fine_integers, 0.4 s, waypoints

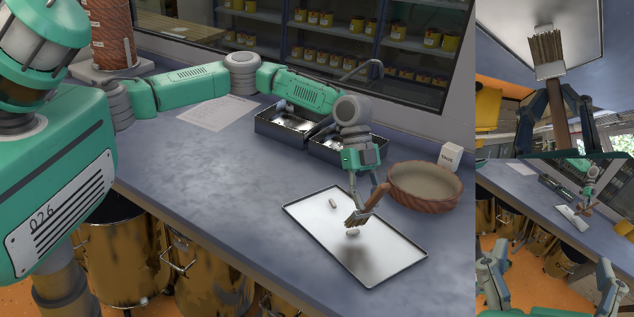R 365 -238 234, 16 92 -37, 97 -7 25, 116. L 659 313 132, 31 -47 -83, 84 54 0, 22. Base. Camera 620 -475 736, -28 79 -54, 95 32 -1
36492,-23810,23361,-14749,-16295,-12568,11600,65920,31336,13161,12388,22773,-3779,2181,0,0,0

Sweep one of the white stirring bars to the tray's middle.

36402,-23750,23427,-14750,-16320,-12577,11600,61119,39206,13161,12456,22679,-3797,44,7,51,-11
